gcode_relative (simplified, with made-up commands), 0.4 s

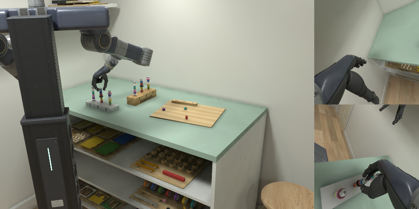R 523 -201 123, 0 0 -100, 7 100 0, 20, tips 15 29 124, 24 65 126, 6 64 125, -10 41 66, -21 39 60. L 495 182 246, 0 0 -100, -100 0 0, 96, tips 15 12 123, 21 -106 124, 4 -106 125, -13 -107 122, -28 -104 102. Base. Camera -1255 -245 683, 92 -15 -36, -17 -98 -2

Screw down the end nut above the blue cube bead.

T1 G91 G1 X1.2 Y0.8 Z-0.7 A0.1 B-0.1 C46.6 S15.1
T1 M100 (thumb) -0.2 2.2 0.0
T1 M100 (index) 0.0 -5.2 0.0
T1 M100 (middle) 0.0 -2.9 0.1
T2 G91 G1 X0.4 Y-0.3 Z-0.1
